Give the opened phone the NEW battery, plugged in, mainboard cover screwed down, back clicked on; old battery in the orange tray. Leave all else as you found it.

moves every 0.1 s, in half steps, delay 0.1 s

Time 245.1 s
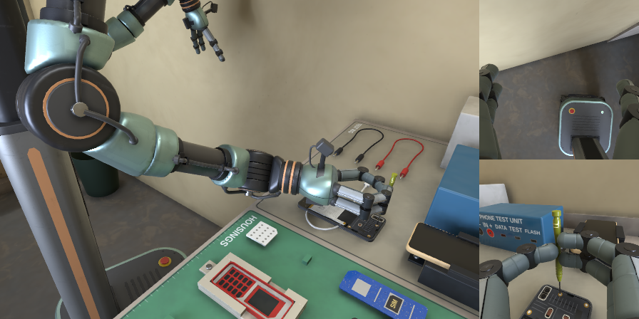C531 R563580356597501477477499403000t500490630i512506632m488507632e450536338 L476560524531593520554500416126t500575645i512426647m488426647e399545476

R499502498499454502500t500514495i500481483m500480479
R499502498500454500500
R497502495500454500500
R499502496499452502500
R499502498499452502500
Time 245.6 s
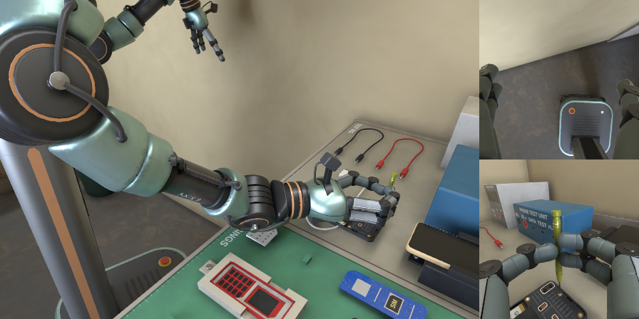C531 R563580356598501517517499402000t500490630i512506632m488507632e454526321 L476560524531593520554500416126t500575645i512426647m488426647e399545476

R499502498500454500500
R499502498500454500500
R499502498499454502500
R499502498499454502500
R499502498500454500500
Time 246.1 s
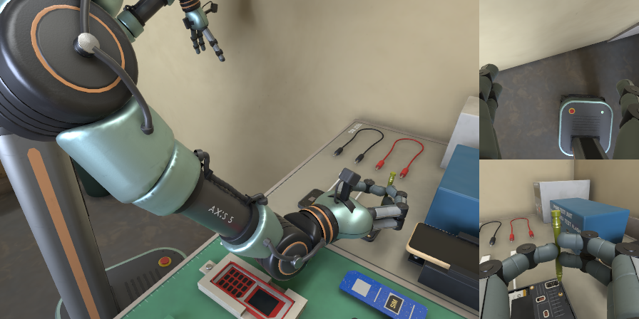C531 R563580357583502555555499417000t500490630i512506632m488507632e464519314 L476560524531593520554500416126t500575645i512426647m488426647e399545476

R499502498500454500500
R501502498498454501500
R501502498498456501500
R501498498499470502500
R500494500
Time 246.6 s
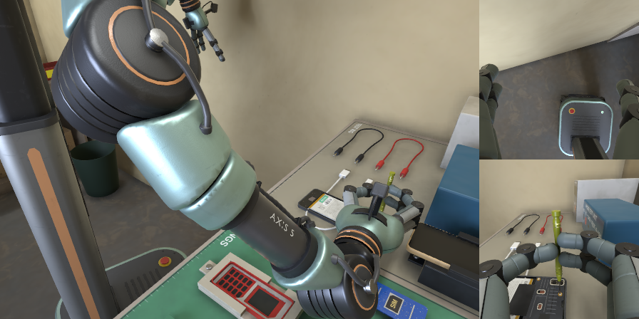C531 R563580357556502583583498444000t500490630i512506632m488507632e477520316 L476560524531593520554500416126t500575645i512426647m488426647e399545476

R498490499
R498486499500504500500
R498488501501528498500
R497492503501554498500
R491496502500568500500
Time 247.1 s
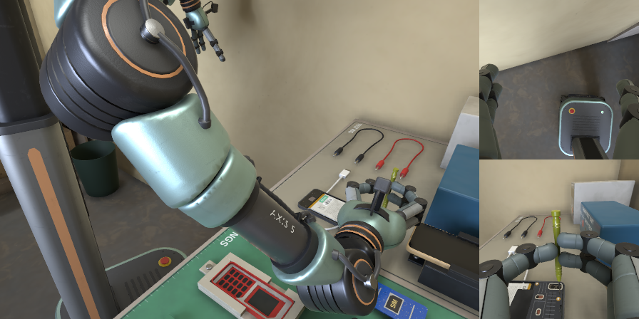C531 R564579357564502576576499436000t500490630i512506632m488507632e476518314 L476560524531593521554500416126t500575645i512426647m488426647e399545476

R491496502500572500500
R493498502500572500500
R497498503500572500500
R498500501500574500500
R498498501498574499500
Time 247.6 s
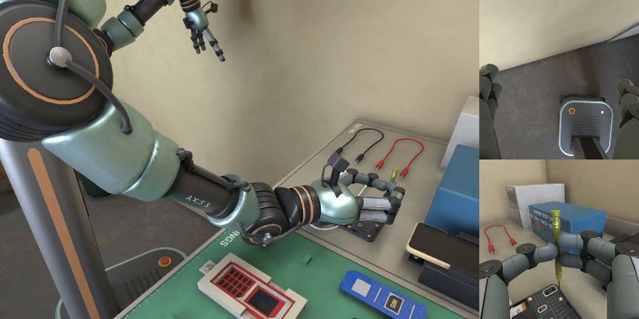C531 R563578357597502524524499403000t500490630i512506632m488506631e458520315 L476560524531593521554500416126t500575645i512426647m488426647e399545476

R499498502498578501500
R499500502499584502500
R499502504500590500500
R499502504499578502500
R499502504499560502500
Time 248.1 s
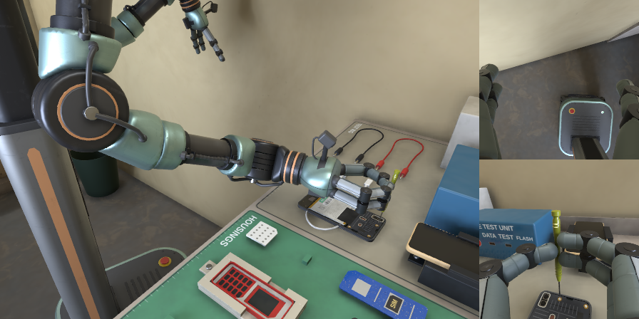C531 R563579356588502453453499412000t500490630i512506632m488506631e451538343 L476560524531593521554500416126t500575645i512426647m488426647e399545476

R498502499499536502500
hold
hold
hold
hold
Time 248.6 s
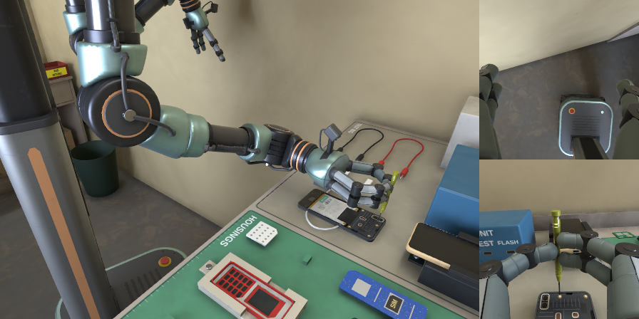C531 R563579355576503435435498424000t500490630i512506632m488506631e457543356 L476560524531593520554500416126t500575645i512426647m488426647e399545476

R500500500
R500502500498500499500
R499504498
R497504497
R498504499
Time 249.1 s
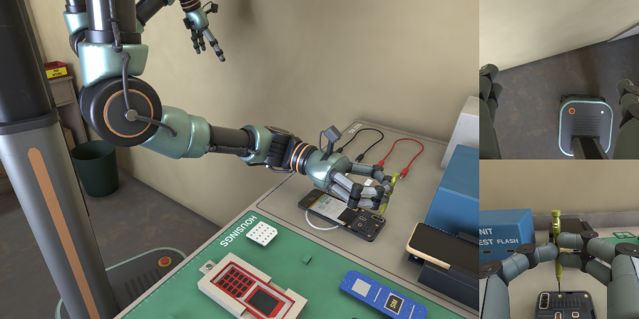C531 R563580355576502435435498424000t500490630i512506632m488506631e457543357 L476560524531593520554500416126t500575645i512426647m488426647e399545476

R498504499
hold
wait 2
R498500499
R498496499
hold
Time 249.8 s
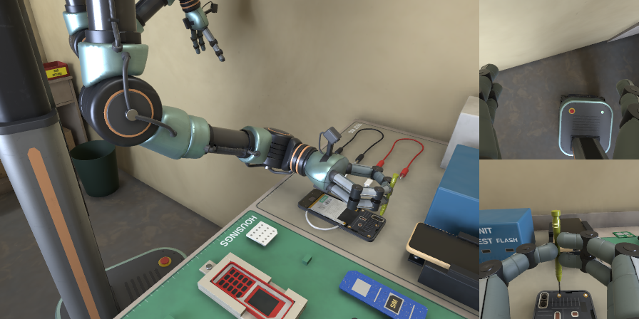C531 R563580355576502435435498424000t500490630i512506632m488507631e458543357 L476560524531593520554500416126t500575645i512426647m488426647e399545476

hold
R498500501
R498504501
hold
hold
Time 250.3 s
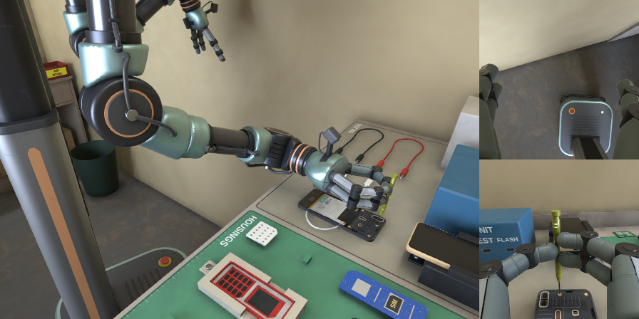C531 R563580356576502435435498424000t500490630i512506632m488507631e458543357 L476560524531593520554500416126t500575645i512426647m488426647e399545476

hold
R498502499502482501500
R497502497502464501500
R495502495500456500500
R495502495500454500500
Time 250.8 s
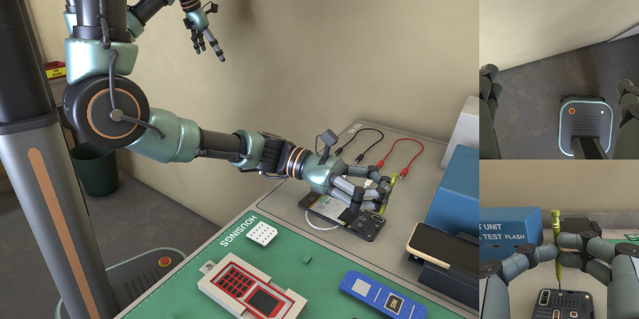C531 R563580356585502448448498415000t500490630i512506631m488506631e454542352 L476560524531593520554500416126t500575645i512426647m488426647e399545476

R497502497500454500500
R497502497500452500500
R499502498500452500500
R499502498499454502500
R497502497499454502500
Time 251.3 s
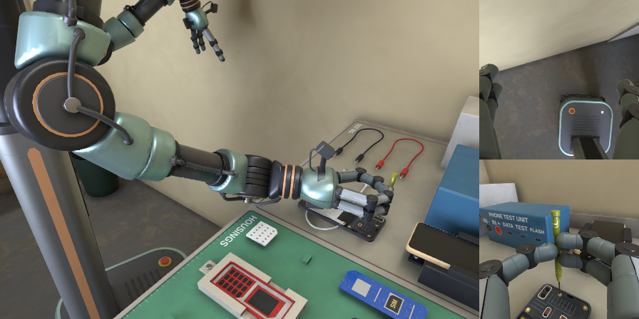C531 R563580356599501486486498401000t500490630i512506631m488506631e450533334 L476560524531593520554500416126t500575645i512426647m488426647e399545476

R497502495500454500500
R499502496500454500500
R499502498499454502500
R499502498499454502500
R499502498500452500500
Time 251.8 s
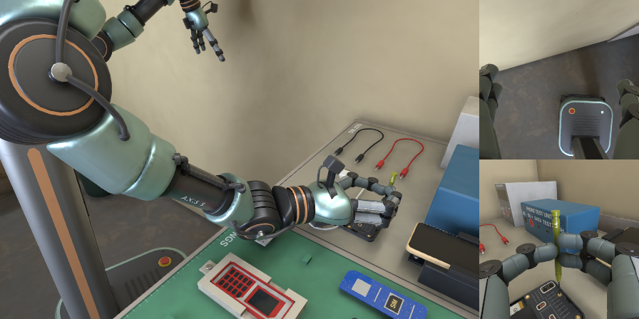C531 R563580357597502525526498403000t500490630i512506631m488506631e456524319 L476560524531593520554500416126t500575645i512426647m488426647e399545476

R499502498500454500500
R499502498499454502500
R499502498499454502500
R501502498499456502500
R501498498499472502500
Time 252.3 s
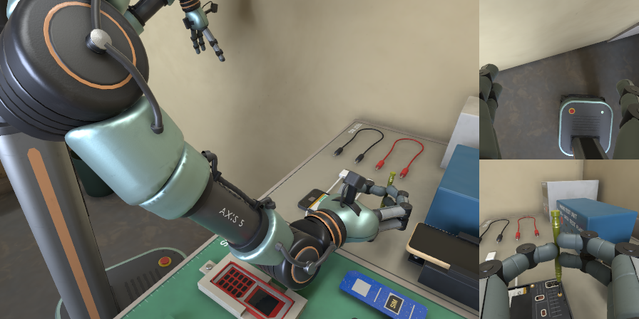C531 R563580357579501562562498421000t500490630i512506631m488506631e466518313 L476560524531593520554500416126t500575645i512426647m488426647e399545476

R498494499498488501500
R498490499
R498486499501504498500
R498488501501528498500
R497492503501552498500
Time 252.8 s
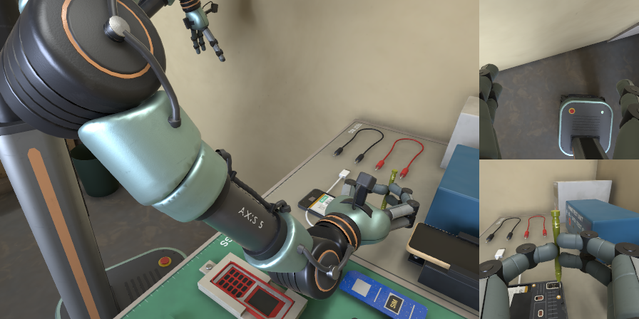C531 R563579357575502566566498425000t500490630i512506631m488506631e470516312 L476560524531593520554500416126t500575645i512426647m488426647e399545476

R493496504500566500500
R493496504500568500500
R495498503500572500500
R498498501500574500500
R499498502500582500500
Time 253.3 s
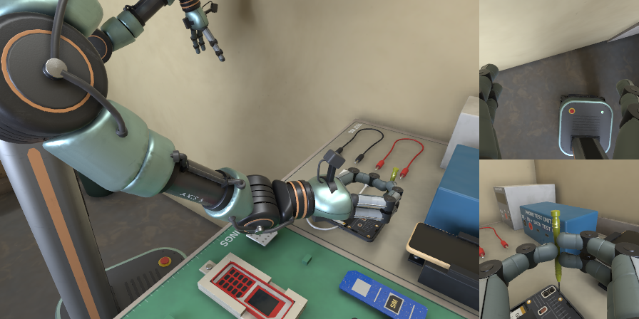C531 R563578356599501513513498401000t500490630i512506631m488506631e455522318 L476560524531593521554500416126t500575645i512426647m488426647e399545476

R499500502500592500500
R499500504499600502500
R498502506499600502500
R498502506499588502500
R499502502499566502500t500515493i500482482m500480481
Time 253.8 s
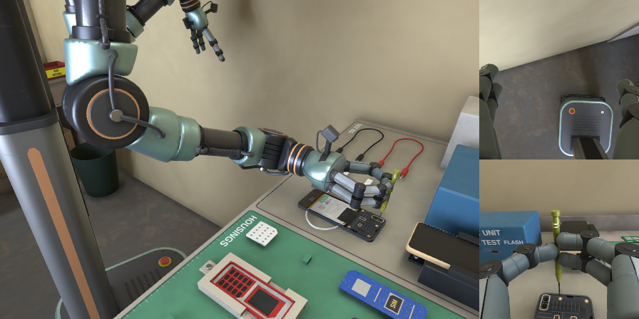C531 R563579356577502436436499423000t500490630i512506631m488506631e454542352 L476560524531593520554500416126t500575645i512426647m488426647e399545476

R501500498499542502500
R499498498500520500500
hold
hold
hold
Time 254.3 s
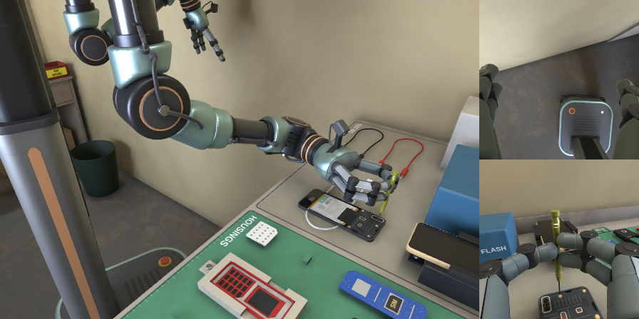C531 R562579355558503419419498442000t500490630i512506631m488506631e466545366 L476560524531593520554500416126t500575645i512426647m488426647e399545476

hold
R499500498
R499502498501502498500
R499504498
R498504499500500500500
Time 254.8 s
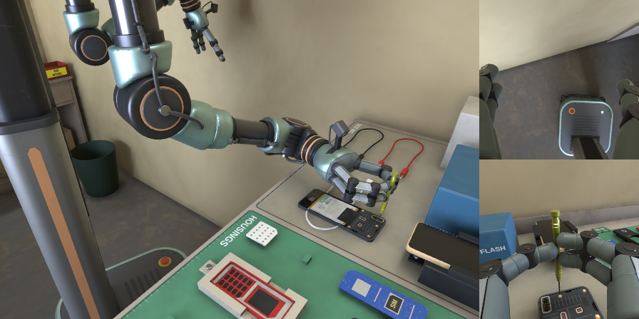C531 R562580355557502418418499443000t500490630i512506631m488506631e466545366 L476560524531593520554500416126t500575645i512426647m488426647e399545476

R498504499
R498504499
R498502499
hold
hold
R496502499500482500500
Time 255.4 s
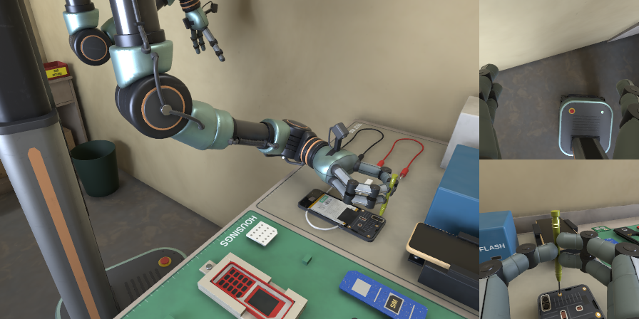C531 R562580355558502418418498442000t500490630i512506631m488506631e467545366 L476560524531593520554500416126t500575645i512426647m488426647e399545476

R496502499500464500500
R495502496500454500500
R495502496500454500500
R497502497500452500500
R499502498500454500500
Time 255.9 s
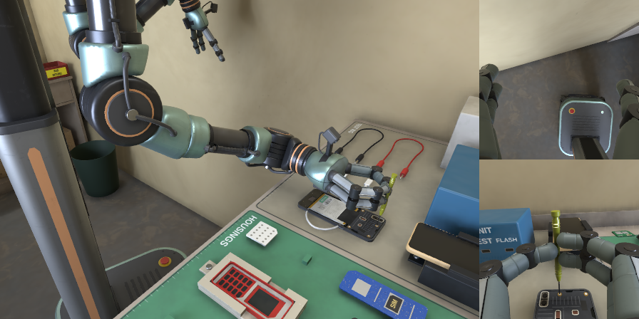C531 R562580355578502437437498422000t500490630i512506631m488506631e456543356 L476560524531593520554500416126t500575645i512426647m488426647e399545476

R497502495500454500500
R497502495500452500500
R497502495500452500500
R499502496500452500500
R499502498499452502500
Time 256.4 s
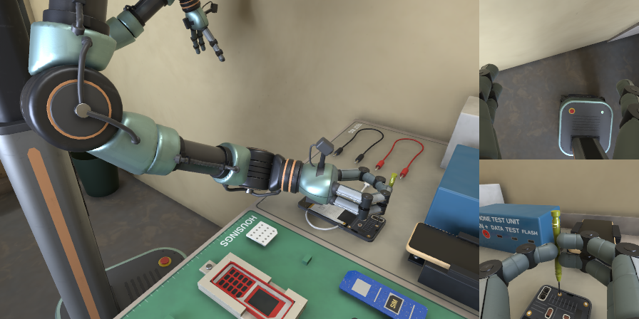C531 R563580356596501473473499404000t500490630i512506631m488506631e450535337 L476560524531593520554500416126t500575645i512426647m488426647e399545476

R499502498499452502500
R499502496500454500500
R499502496500454500500
R499502498500454500500
R499502498499452502500
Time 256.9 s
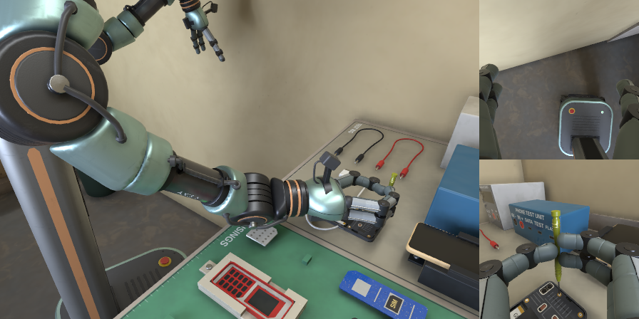C531 R563580356599501514514499401000t500490630i512506631m488506631e454525321 L476560524531593520554500416126t500575645i512426647m488426647e399545476

R499502498499454502500
R499502498500454500500
R499504498500454500500
R499504498498454499500
R499502498498454501500
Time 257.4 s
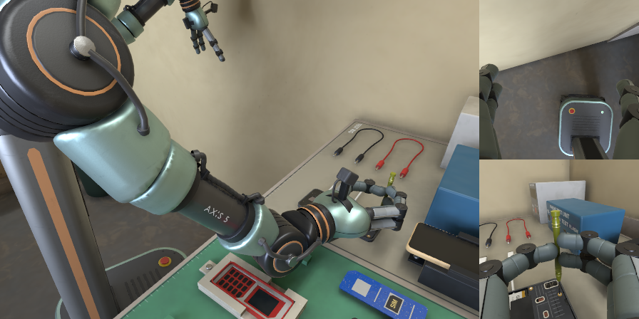C531 R563580357585501552552499415000t500490630i512506631m488506631e464519314 L476560524531593520554500416126t500575645i512426647m488426647e399545476

R501502498499454502500
R502502499499454502500
R501502498499456502500
R500498500499472502500
R500494500
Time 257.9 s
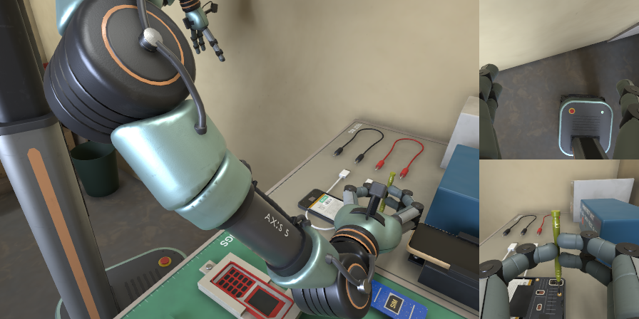C531 R563580357558501581581498442000t500490630i512506631m488506631e477520316 L476560524531593520554500416126t500575645i512426647m488426647e399545476

R498490499
R498486499499504498500
R498488501499528498500
R495492503501554498500
R491496502502568501500
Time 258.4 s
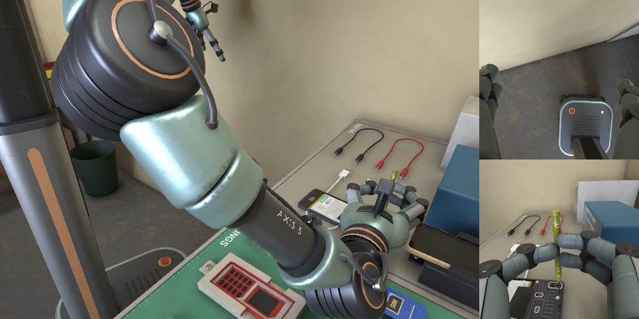C531 R564579357561502580580498439000t500490630i512506631m488506631e476518314 L476560524531593521554500416126t500575645i512426647m488426647e399545476

R491496502500570500500
R493498502500572500500
R495500503500572500500
R498500501500574500500
R498498501500576500500
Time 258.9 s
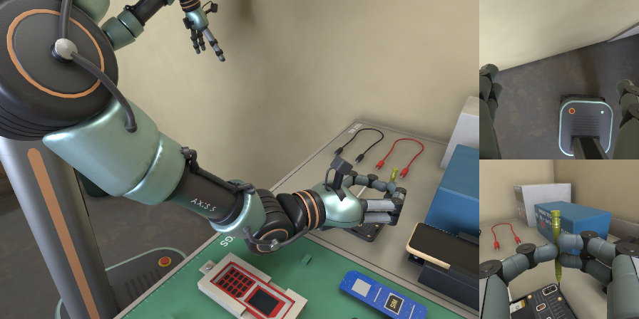C531 R563578356595501530530499405000t500490630i512506631m488506631e458520315 L476560524531593521554500416126t500575645i512426647m488426647e399545476

R498498501500576500500
R498500501499582502500
R499500504499590502500i500482484
R498502506499580502500
R499502504499560502500
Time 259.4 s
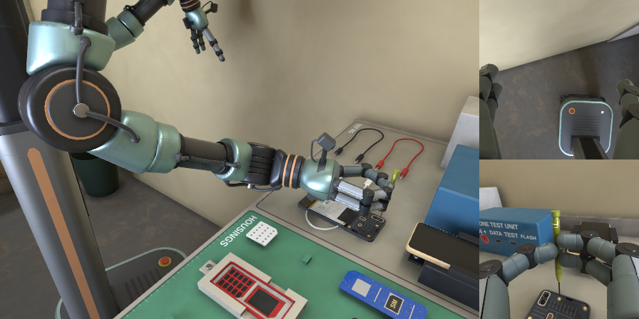C531 R563578355591502460460499409000t500490630i512506631m488506631e451538343 L476560524531593521554500416126t500575645i512426647m488426647e399545476

R498502499498534501500
hold
hold
hold
hold
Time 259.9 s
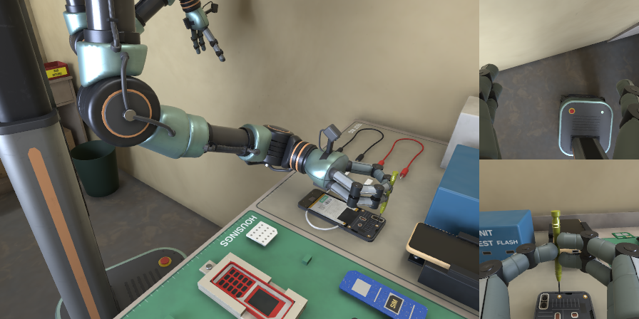C531 R562579355576502435435498424000t500490630i512506631m488506631e457543356 L476560524531593520554500416126t500575645i512426647m488426647e399545476

R500500500500500500500
R500502500
R498504499
R498504499
R498504499
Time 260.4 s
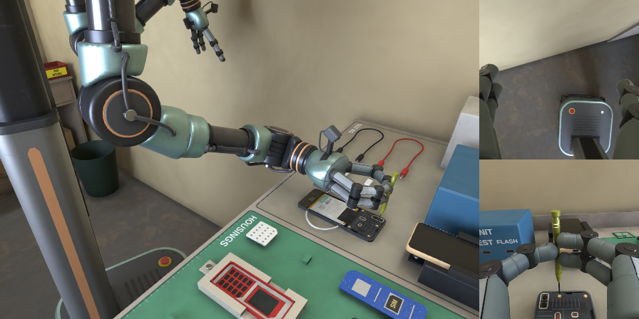C531 R562580355576502435435498424000t500490630i512506631m488506631e457543357 L476560524531593520554500416126t500575645i512426647m488426647e399545476

R498504499
hold
hold
R496502499502482501500
R496502499502464501500
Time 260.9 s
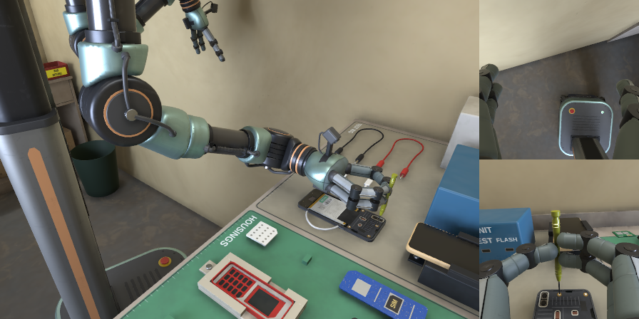C531 R562580355576502435435498424000t500490630i512506631m488506631e457543357 L476560524531593520554500416126t500575645i512426647m488426647e399545476

R495502496500454500500
R497502495500454500500t500516492
R497502495499454502500
R499502498499452502500
R499502498500452500500
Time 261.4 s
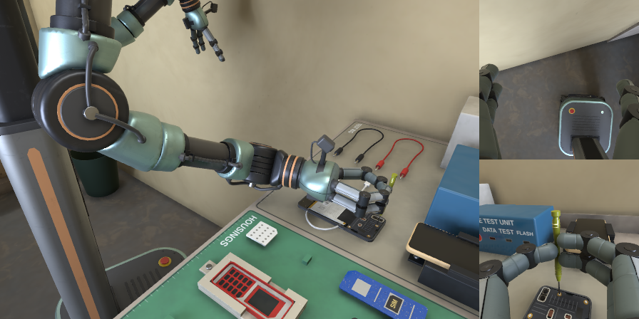C531 R563580356594502465465498406000t500490630i512506631m488506631e450537341 L476560524531593520554500416126t500575645i512426647m488426647e399545476

R497502497500454500500
R497502495500454500500
R499502496499452502500
R499502496499452502500
R499502498500454500500
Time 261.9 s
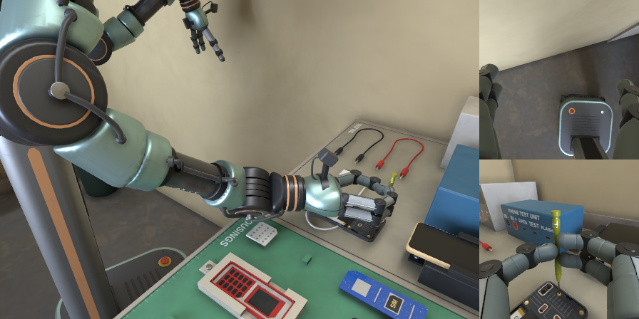C531 R563580356600502506506498400000t500490630i512506631m488506631e452527324 L476560524531593520554500416126t500575645i512426647m488426647e399545476

R499502498500454500500
R499502498499454502500
R499502498499452502500
R499502498500452500500
R501502498500454500500
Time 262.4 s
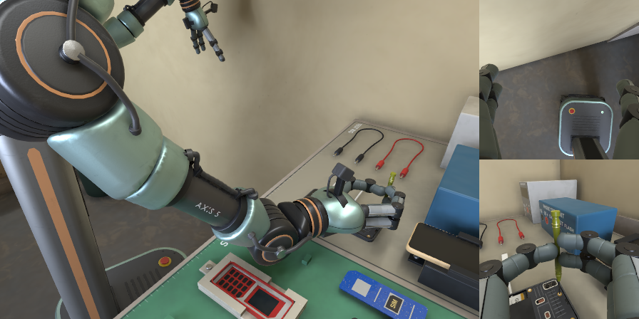C531 R563580357589502545545498411000t500490630i512506631m488506631e462519314 L476560524531593520554500416126t500575645i512426647m488426647e399545476

R501502498499456502500
R501498498499472502500
R500494500
R498490499
R498486501500504500500
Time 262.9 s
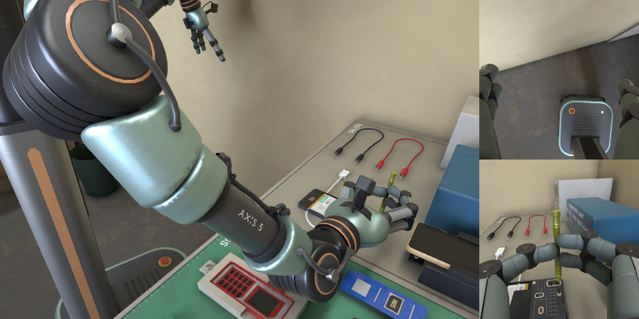C531 R563580357573502568568498427000t500490630i512506631m488506631e470517313 L476560524531593520554500416126t500575645i512426647m488426647e399545476

R498488501498526499500
R498492501499552498500
R493496502500566500500
R493498504500570500500
R493498504500570500500
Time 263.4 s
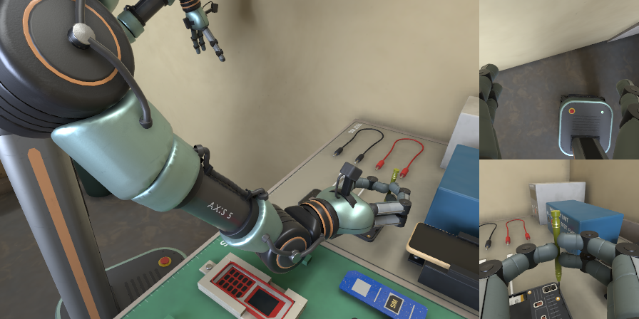C531 R564578356590502543544498410000t500490630i512506631m488506631e462517312 L476560524531593521554500416126t500575645i512426647m488426647e399545476

R497498503500572500500
R499498502500582500500
R499500502500594500500
R499500504499600502500
R499502504499600502500
